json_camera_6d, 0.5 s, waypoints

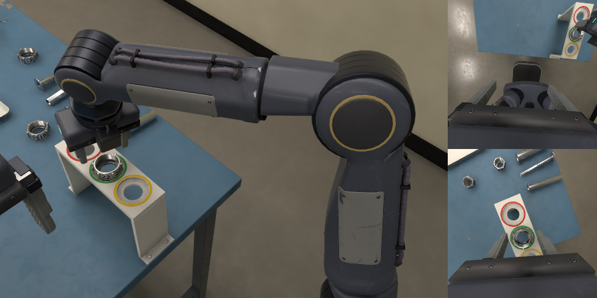R -205 -2 673, -21 43 88, 85 -37 38, 62. L -212 101 348, -8 62 78, 66 -56 51, 110. Base. Camera 749, 8 -62 -78
{"right": {"position": [-0.205, -0.002, 0.673], "rotation": [-0.491, -0.823, 0.286, 0.846, -0.371, 0.384], "gripper": 0.062}, "left": {"position": [-0.212, 0.101, 0.348], "rotation": [-0.750, -0.553, 0.365, 0.657, -0.556, 0.509], "gripper": 0.110}, "base": [0.000, 0.000, 0.000]}

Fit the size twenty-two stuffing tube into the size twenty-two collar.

{"right": {"position": [-0.226, -0.055, 0.715], "rotation": [-0.037, -0.888, 0.458, 0.993, 0.020, 0.118], "gripper": 0.062}, "left": {"position": [-0.212, 0.101, 0.348], "rotation": [-0.749, -0.553, 0.364, 0.657, -0.555, 0.510], "gripper": 0.110}, "base": [0.000, 0.000, 0.000]}
